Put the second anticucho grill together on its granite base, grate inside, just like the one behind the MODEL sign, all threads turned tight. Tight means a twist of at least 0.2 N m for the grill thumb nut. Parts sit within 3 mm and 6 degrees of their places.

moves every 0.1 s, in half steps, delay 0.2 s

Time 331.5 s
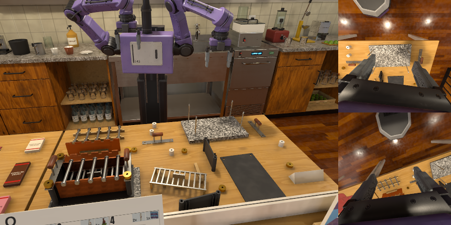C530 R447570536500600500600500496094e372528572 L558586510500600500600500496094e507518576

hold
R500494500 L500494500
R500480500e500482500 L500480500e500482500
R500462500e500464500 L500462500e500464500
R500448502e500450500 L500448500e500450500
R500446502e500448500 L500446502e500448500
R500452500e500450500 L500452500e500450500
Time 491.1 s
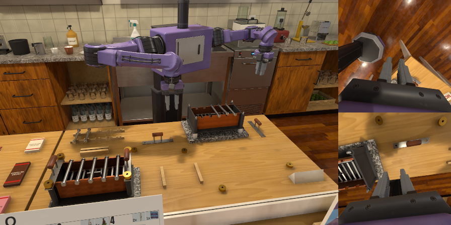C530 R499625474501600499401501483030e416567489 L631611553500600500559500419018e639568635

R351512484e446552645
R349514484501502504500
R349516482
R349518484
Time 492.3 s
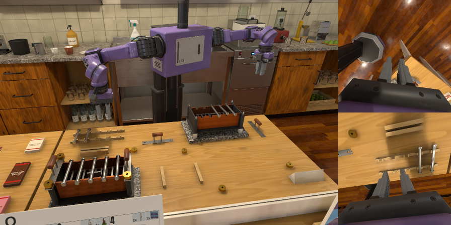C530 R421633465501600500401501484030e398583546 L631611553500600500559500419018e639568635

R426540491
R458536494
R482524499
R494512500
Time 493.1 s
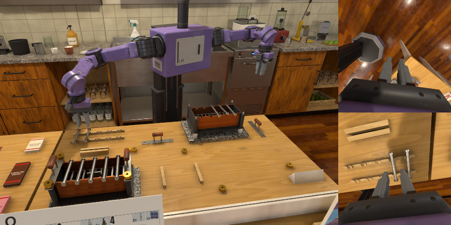C530 R399642463500600499401500485030e398584547 L631611553500600500559500419018e639568635

R503524505
R504546507502502501500
R504564507
R503568505
R501562502
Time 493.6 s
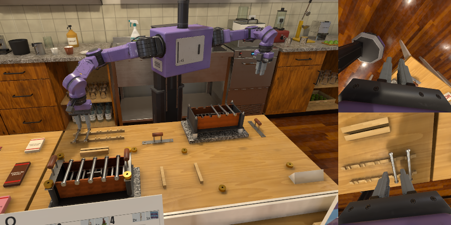C530 R399646463500600500401500485030e398586547 L631611553500600500559500419018e639568635

R501544502
R501526502
R499512502
hold
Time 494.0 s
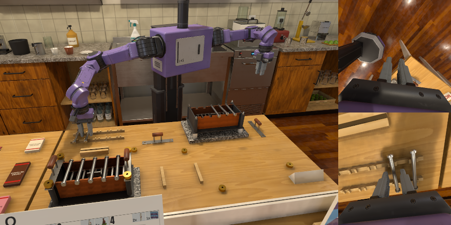C530 R400657464500600500401500486030e399589547 L631611552500600500559500419018e639568635

hold
hold
R500500500500500500470
hold
hold
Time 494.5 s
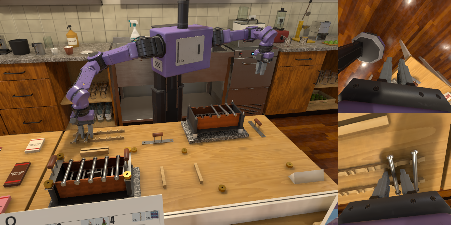C530 R400659464500600500401500486030e400590547 L631611553500600500559500419018e639568635

hold
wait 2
R504486499
R515474500
R541458503
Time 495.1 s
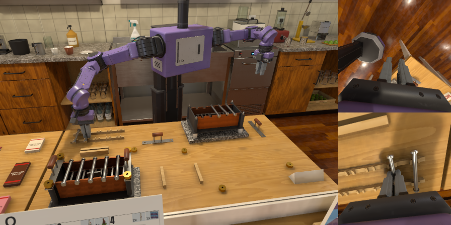C530 R400659464500600500401500486009e399590547 L631611553500600500559500419018e639568635

R571450508
R603450511
R627456513500498500500
R639462515
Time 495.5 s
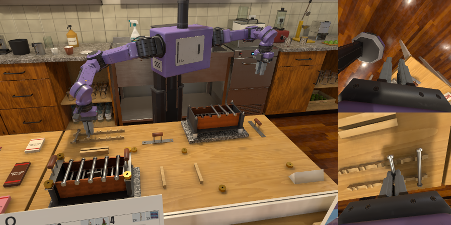C530 R406652464500600500401500486009e399588548 L631611552500600500559500419018e639568635

R645464516
R646466514
R648466515
R648466515
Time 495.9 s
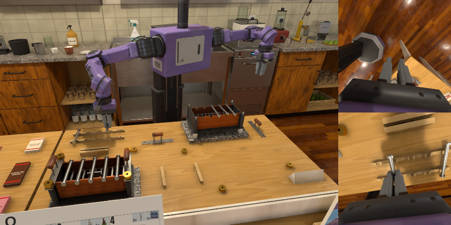C530 R432644467499600500401499485009e398587543 L631611553500600500559500419018e639568635

R648464515
R646464514501498498500
R645466516
R648466515
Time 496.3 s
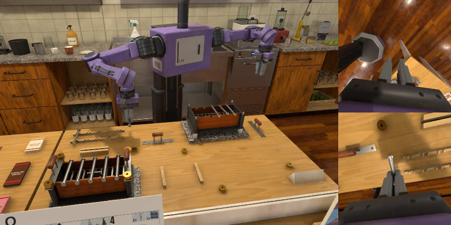C530 R458638470499600500401499485009e399587526 L631611553500600500559500419018e639568635

R646464514
R646464514
R644464514501498498500
R644464514
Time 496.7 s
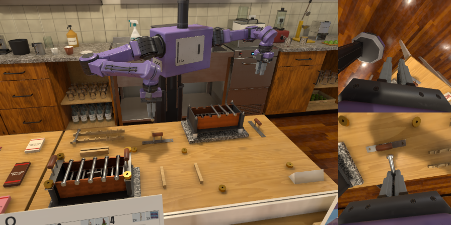C530 R484632473499600500401499484009e408576499 L631611552500600500559500419018e639568635

R646464514
R649464516
R649464516e650432434
R649466516e650456449
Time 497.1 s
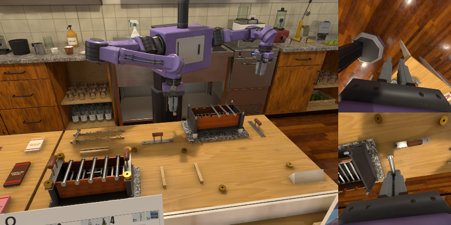C530 R509626475498600500401498483009e432553478 L631611552500600500559500419018e639568635

R643472516e641470463
R625488515
R599504511
R562516507
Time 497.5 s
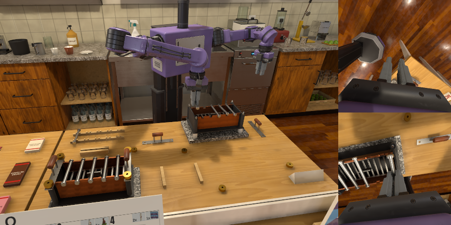C530 R532621478498600500401498483009e451546472 L631611552500600500559500419018e639568635

R530518502501498498500
R511514499
hold
hold
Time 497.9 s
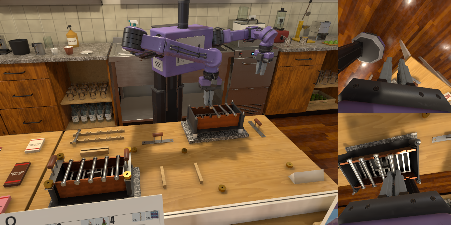C530 R545623479499600501402499482009e465547469 L631611553500600500559500419018e639568635

hold
R502506501
R502514501
R500526500498502499500
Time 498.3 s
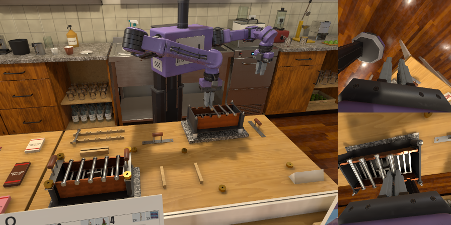C530 R546624479499600501402500482009e465547469 L631611553500600500559500419018e639568635

R500532500
R500532500
R500530500
R500524500
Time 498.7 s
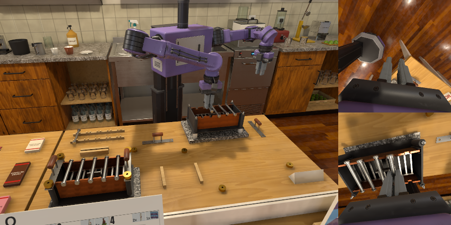C530 R546628479500600500401500483009e467549469 L631611553500600500559500419018e639568635

R500518500
R500516500
R500514500
R500512500
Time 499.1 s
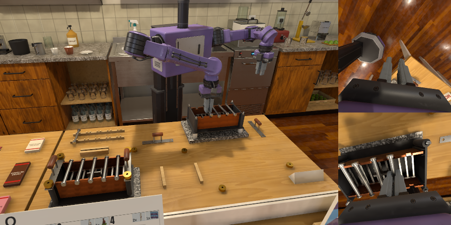C530 R546632479500600500401500483009e467550468 L631611553500600500559500419018e639568635

R500508500
hold
hold
hold
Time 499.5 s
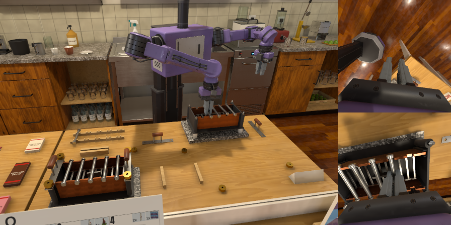C530 R546635479500600500401500483009e468551468 L631611553500600500559500419018e639568635

R500502500500500500510 L496504484500492500522
R500500500 L490510464500482500500
R498488499 L480520430500468500500
R492472498500500500511 L472528401500456500500
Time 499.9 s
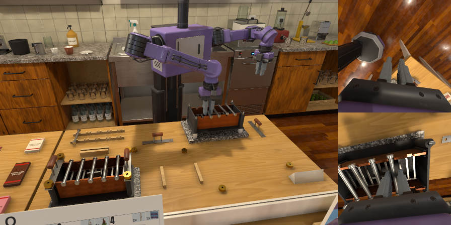C530 R546635479500600500401500483019e468552468 L630612550500600500563500422040e640567633

R470458496 L466534378498446499500e529482375
R444454492 L463536369498440499500e521486362
R405464490 L459538366498438499500e508490355
R375478487 L459538366498436499500e495490355
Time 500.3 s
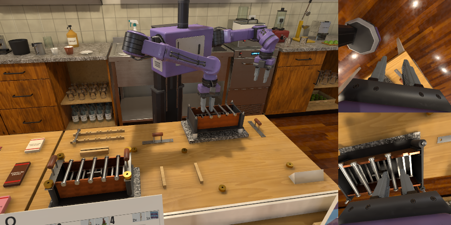C530 R542629479500600500401500483030e462549469 L625617531500600501583501445040e645564612

R355492484 L460538364498436499500e485492363
R349498484500502500500 L460538364498438499500e472498363
R349500484 L461540366496438499500e461502366
R350500486 L463542373496442499500e455508381
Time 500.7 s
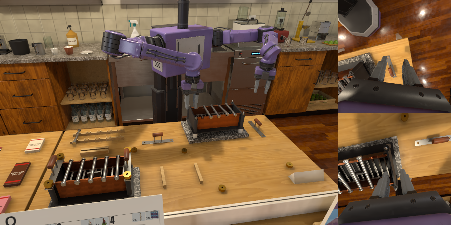C530 R518626476501600500401501483030e436552476 L618624507500600501598501480040e643562586

R352500487 L472546394496450499500e454518398
R353502489 L479550421498464499500
R353504489e416646642 L486544452498478499500
R351506489 L494534477
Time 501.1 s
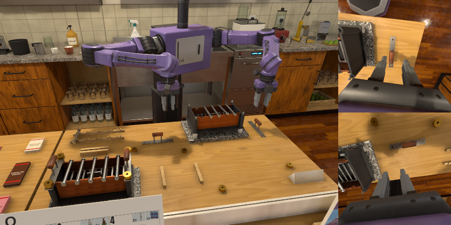C530 R495626473502600500401502484030e415565490 L613631489500600501600500509040e636563570

R348508488 L500518494496496499500
R346508485 L502508499
R346512485
R347514483501502504500
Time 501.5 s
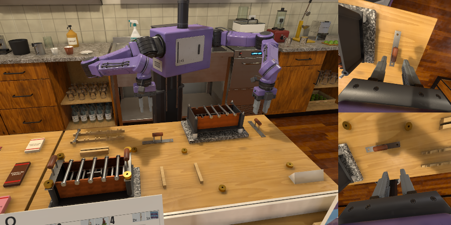C530 R466627470502600500401502483030e401590522 L612637484500600500599500516040e633566564

R347516483 L500500500
R347516483
R347518483
R347520483
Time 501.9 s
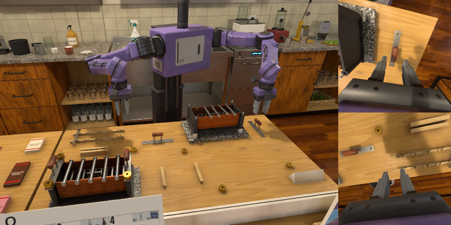C530 R439629467501600500401501484030e399590540 L612637484500600500599500516040e633566564

R349520484
R349520484
R351520484
R356524486
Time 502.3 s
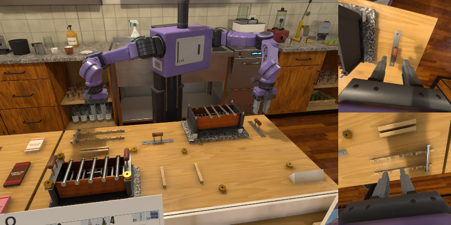C530 R416632465501600500401501484030e399589546 L612637484500600500599500516040e633566564

R377532488
R405540492
R441538494
R470530498
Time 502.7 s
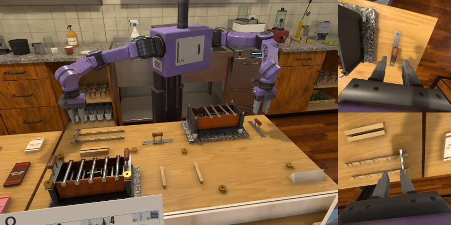C530 R392637462501600500401501484030e399587546 L612637484500600500599500516040e633566564

R490518499
R496508501499502502500
hold
hold
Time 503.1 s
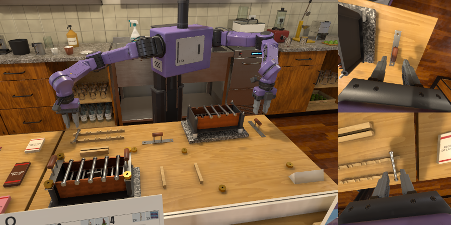C530 R387642462500600500401500485030e399588545 L612637484500600500599500516040e633566564

R500500500
L500502500
R502510501 L500510500
R504524501 L500524500
R503546503 L500546500502498501500
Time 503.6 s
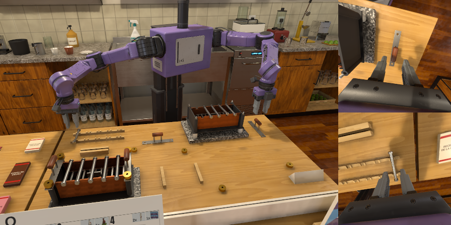C530 R387642462500600500401500485030e399589545 L612637484500600500599500516040e633567564

R505562504 L501562498
R503566503e506518502 L501568498e494536492
R504560501e510532501 L501560498e493536496
R502542501 L500544500
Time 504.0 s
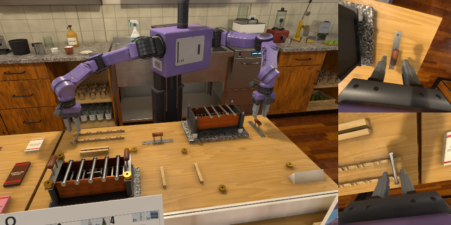C530 R387651462500600500401500485030e400592545 L612645484500600501599500517040e632571562

R500526500 L500526500
R499512502 L500512500
hold
hold
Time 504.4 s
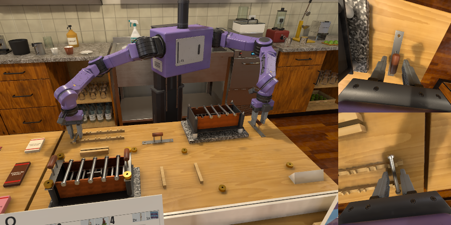C530 R388658462500600500401500485030e401596545 L612653484500600501599500517040e632574562

hold
R500498500500500500470 L500500500500500500460
hold
hold
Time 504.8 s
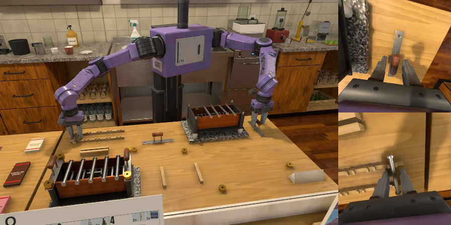C530 R388659462500600500401500485030e401596545 L612653484500600500599500517040e631575562

R500500500
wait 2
R504488499 L498486501
R514474502 L491466502
R540456505 L473432499
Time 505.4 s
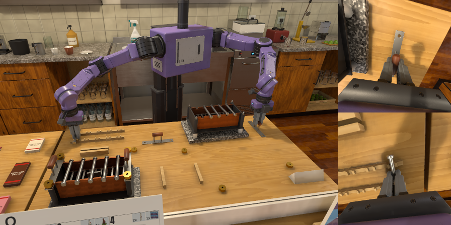C530 R388658462500600500401500485009e401596545 L612653484500600500599500517016e631575562

R570448510 L455406498e498452499
R605450511 L437384496e490440491
R629458514 L422376496e484438485
R643464516 L414374496e474428480
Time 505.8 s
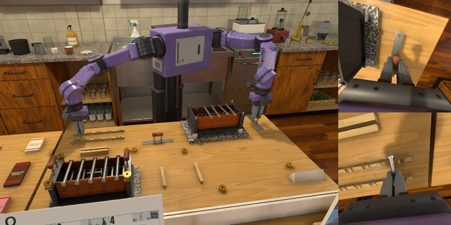C530 R398650463500600499401500485009e401594548 L605638483500600500599500517016e631566561

R647464517501498498500 L414378496502498501500e471434479
R649466517 L422402496e469444479
R649464516 L434432498
R649464516 L457470498
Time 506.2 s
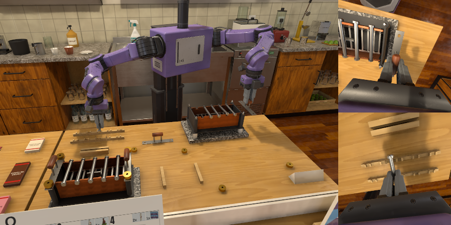C530 R424644466500600499401499484009e401593547 L590617483500600500598500518016e627555558

R649464516 L478494498
R651464516 L492504500
R651464516500498500500
R651464516
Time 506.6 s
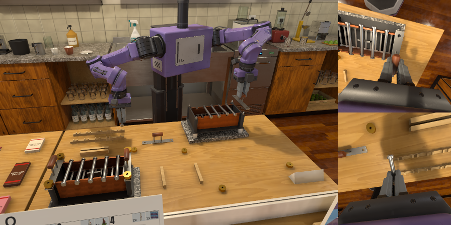C530 R450638469500600500401500484009e400593535 L584614482500600501598500518016e624552556

R649464517501498498500
R649464516
R648464515499498498500
R635464514
